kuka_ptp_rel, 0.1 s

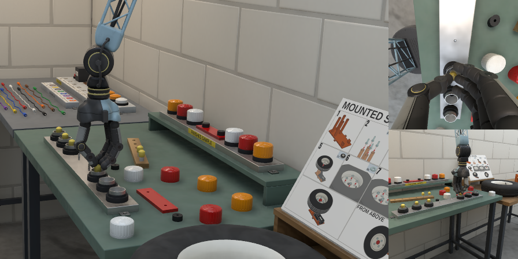R joints 17 76 7 123 20 -20 -19, 444 -59 929, 0 0 -100, 97 -26 0, 2, tips 0 -13 175, 30 8 177, 0 13 177, -30 9 177. Torso joints 933. Camera -478 -1518 1448, 64 73 -24, 76 -65 5

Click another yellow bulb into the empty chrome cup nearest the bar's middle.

PTP_REL {A1 -0.02, A2 -0.30, A3 0.00, A4 0.23, A5 0.03, A6 0.06, A7 0.02}
GRIP(0.0)
